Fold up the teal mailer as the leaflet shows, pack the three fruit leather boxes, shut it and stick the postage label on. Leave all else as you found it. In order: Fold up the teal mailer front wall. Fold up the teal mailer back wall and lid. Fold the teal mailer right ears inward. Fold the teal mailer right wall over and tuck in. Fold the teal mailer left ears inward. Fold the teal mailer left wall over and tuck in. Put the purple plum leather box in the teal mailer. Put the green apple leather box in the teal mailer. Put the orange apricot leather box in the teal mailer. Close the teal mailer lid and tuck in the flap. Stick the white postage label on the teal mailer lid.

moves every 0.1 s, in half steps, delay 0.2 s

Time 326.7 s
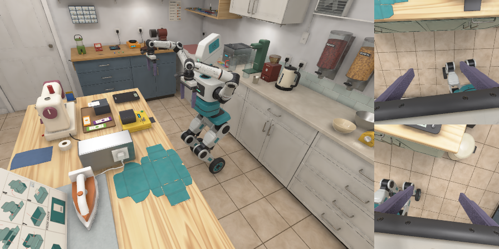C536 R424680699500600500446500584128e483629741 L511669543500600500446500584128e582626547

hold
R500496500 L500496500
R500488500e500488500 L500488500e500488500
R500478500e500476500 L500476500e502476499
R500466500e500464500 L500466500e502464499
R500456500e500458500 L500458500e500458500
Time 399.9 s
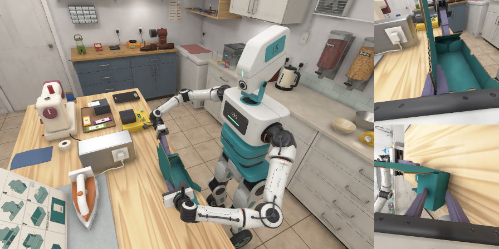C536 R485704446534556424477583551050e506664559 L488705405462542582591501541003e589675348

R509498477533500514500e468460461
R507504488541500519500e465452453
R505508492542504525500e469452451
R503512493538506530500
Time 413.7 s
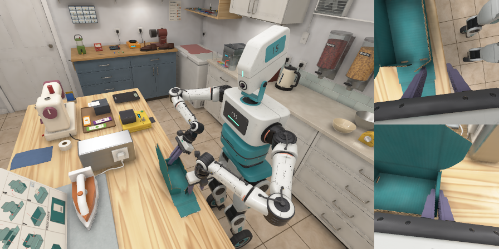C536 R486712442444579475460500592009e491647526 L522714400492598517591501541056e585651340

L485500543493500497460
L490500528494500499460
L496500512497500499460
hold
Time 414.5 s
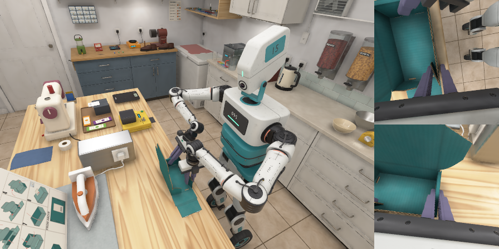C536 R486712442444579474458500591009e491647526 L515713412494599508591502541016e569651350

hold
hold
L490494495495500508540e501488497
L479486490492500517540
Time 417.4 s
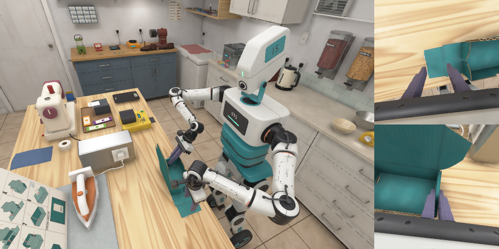C536 R486712442444579475459500591009e491647526 L517707376495599512459487590057e589647338

L502544496493502497500
L498530501496502498500
L495516508497500499500
L494504513
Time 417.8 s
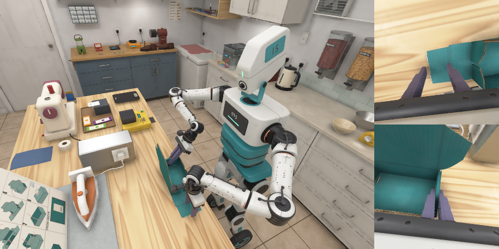C536 R486712442444579475459500591009e491647526 L517717375498600506459493591057e587650339

L491502520
L491500520
L494492513
L496482512
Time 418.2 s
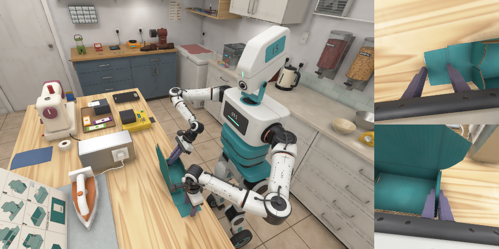C536 R486712442444579475459500591009e491647526 L516718377498600504459496591057e585651341

L494472513507500503500
L492466517510500505500
L489462524516502506500
L487460532519502507500
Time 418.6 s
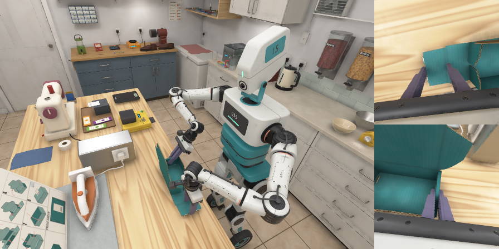C536 R486712443444579475459499591009e491647526 L516715378498600505459495591058e584650341

L482464542523500509500
L479468552525500513500
L476484556521502510500e497502502
L479502549515502505500
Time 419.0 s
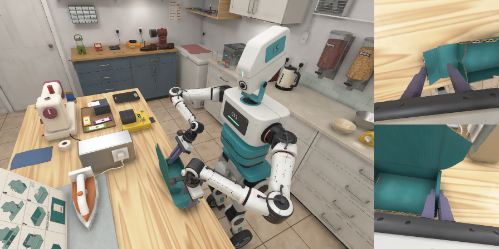C536 R486712443444579476459499591009e491647527 L514706382493599515459484590058e585648340

L487510532
L497514509
L506508487506500501500
L514502470508500502460
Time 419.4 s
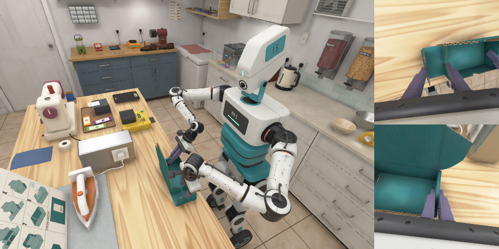C536 R486712443444579475459499591009e491647526 L510702391489597524461474588056e583648341

L522494453513500506460
L529488438517500508460
L534498423525500513500
L537518417532500513465
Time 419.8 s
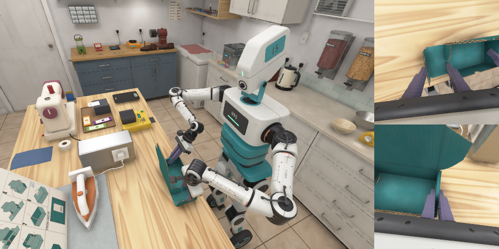C536 R486712442444579475459500591009e491647526 L513702386487595529461468587057e590649338

L531540430541500516500
L521552451546500520500
L508550476540500517500
L500538496528500513500
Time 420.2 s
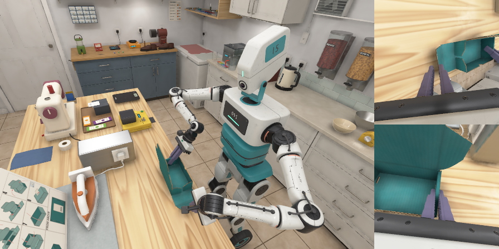C536 R486712442444579475459500591009e491647526 L520705369478583551466445576004e610652334

L498520504514500507500
hold
hold
L500502500
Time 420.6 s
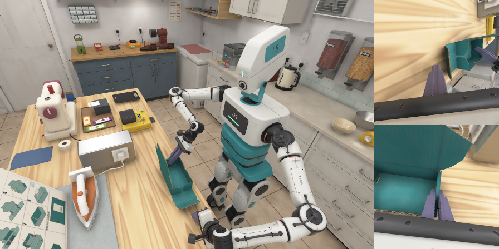C536 R486712442444579475459500591009e491647526 L521713366470567568472426561000e614658335

L499504503500500500500
L498512511507500503500
L492518522513500506500e497508502
L483514537510500505500e492508503
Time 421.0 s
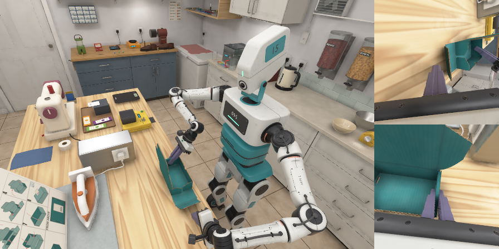C536 R486712442444579475459500591009e491647526 L521714367470567568473426561000e614658335

L476504548
L478500550503500501500
L481496541
L487486528504500502500
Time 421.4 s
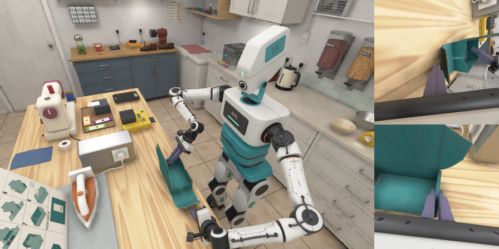C536 R486712442444579475459500591009e491647526 L518716374468561572475421556000e612660336

L490472521507500503500
L491468520507500503500
L491468520507500503540
L496482512504500502540
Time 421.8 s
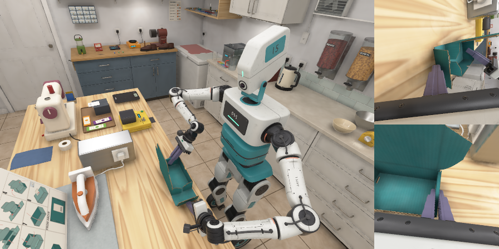C536 R486712442444579475459500591009e491647526 L515713381467559574476419553000e611661336

L498494504501500502540
L498500501500500500540
L500500500500500500529
hold
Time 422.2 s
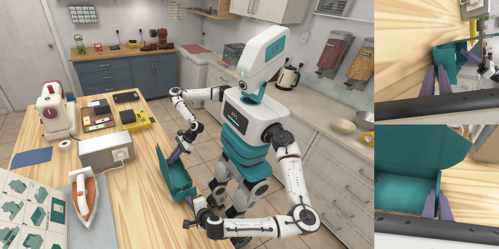C536 R486712442444579474459500591009e491647527 L514709384466556575477417551021e611660336

L499500503
L492492517503500501500
L486486533
L482484542
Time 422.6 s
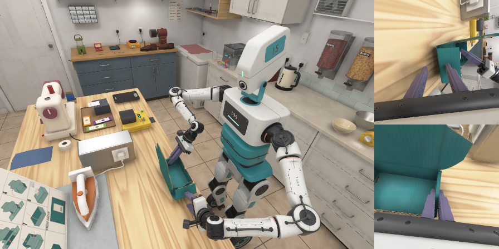C536 R486712442444579474459500591009e491647526 L514709384466556575477417551050e611660336

L480486546
L479488545499500498500
L480488543493500497500
L483490537484500494500
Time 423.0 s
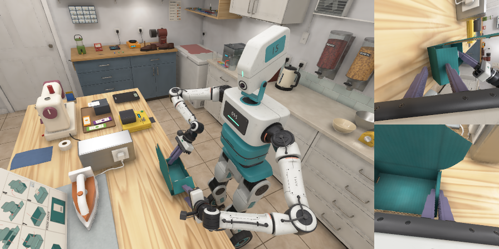C536 R486712442444579475459500591009e491647526 L510705392466555576477417550050e608661337

L486492533476500489500
L491498523467500486500e449464502
L494504513459500484500e446458504
L497510507455496486500e442458509
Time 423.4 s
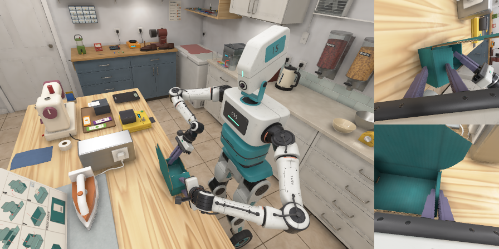C536 R486712442444579475459500591009e491647526 L506703400469565569473424559050e601659337

L496512505453492490500e445462511
L498512504451490498500
L498512501453490504500
L498512501454490510500
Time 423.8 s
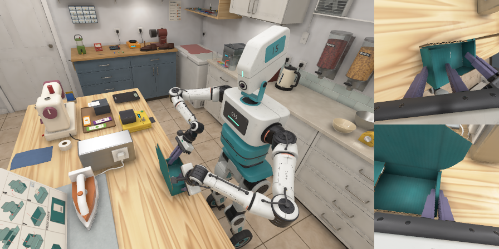C536 R486712442444579475459500591009e491647526 L505705403475587543465450579050e589650339

L498512501455490515500
L499510498455492519500
L501510497458498520500
L498506497460516512500
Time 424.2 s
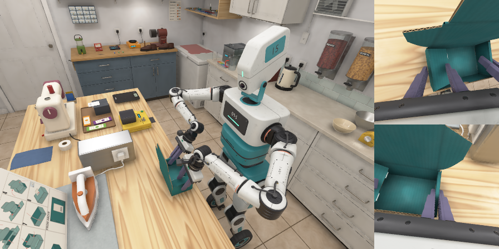C536 R486712442444579475459500591009e491647526 L505707403466594509461478589050e579645343

L497502495462534500500
L498500494464544492500
L498498494464548488500
L497496492461546484500e469466522
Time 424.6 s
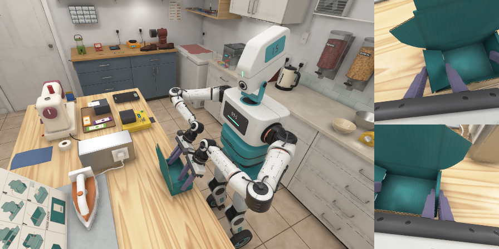C536 R486712442444579475459500591009e491647526 L505708403457589485472503596051e571643347

L495490492460540483500
L488480493460530485500
L485478495462522493500
L490496499472520497500
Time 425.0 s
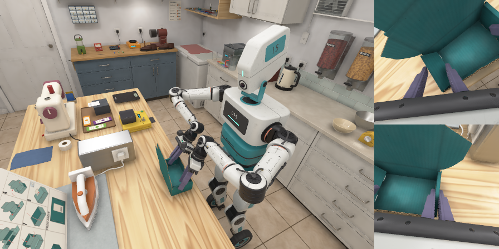C536 R486712442444579475459500591009e491646526 L504707401460588474507532595050e565637352

L497518502483522492500
L500526504488522489500
L501528509491520489500
L499528513494518490500
